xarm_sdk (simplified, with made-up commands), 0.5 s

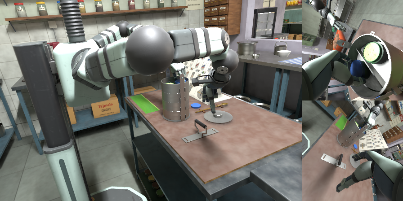R 442 -309 976, 1 1 -100, 37 93 1, 81, tips 13 -10 103, 20 89 104, 5 90 105, -8 34 55. L 503 5 982, 25 0 -97, -9 100 -2, 37, tips 13 -4 104, 12 -69 105, 5 -38 52, -9 -36 47. Base. Camera 32 -829 1268, 32 87 -37, 92 -37 -9
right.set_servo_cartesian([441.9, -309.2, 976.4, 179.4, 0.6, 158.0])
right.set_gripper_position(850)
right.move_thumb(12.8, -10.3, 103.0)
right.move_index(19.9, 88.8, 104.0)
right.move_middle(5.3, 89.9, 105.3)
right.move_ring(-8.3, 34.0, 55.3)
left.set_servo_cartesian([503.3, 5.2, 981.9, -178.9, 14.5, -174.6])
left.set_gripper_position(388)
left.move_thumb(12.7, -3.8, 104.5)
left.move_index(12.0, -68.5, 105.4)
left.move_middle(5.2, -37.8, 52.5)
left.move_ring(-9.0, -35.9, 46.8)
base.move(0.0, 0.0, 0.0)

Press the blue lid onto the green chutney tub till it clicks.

right.set_servo_cartesian([442.0, -309.1, 976.3, 179.5, 0.6, 158.0])
right.move_thumb(12.5, -11.1, 103.3)
right.move_index(19.9, 88.7, 104.1)
right.move_ring(-8.3, 34.0, 55.4)
left.set_servo_cartesian([503.2, 5.0, 982.9, -178.9, 14.5, -174.7])
left.set_gripper_position(446)
left.move_thumb(12.8, 0.2, 104.5)
left.move_index(12.1, -72.6, 105.3)
left.move_middle(5.2, -37.8, 52.4)
left.move_ring(-9.1, -35.9, 46.8)
base.move(0.2, 0.2, 0.0)
